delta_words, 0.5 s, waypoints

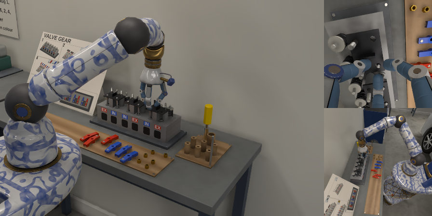R -19 604 1314, -2 100 -1, -95 -2 -31, 22, tips 0 -21 147, 16 9 147, -15 9 147. Base. Camera 737, 2 43 90, 100 -4 0

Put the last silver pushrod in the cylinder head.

R right 49 up 25 near 44 cw 9 close 1t500503500i500500500m499501500 B500500500
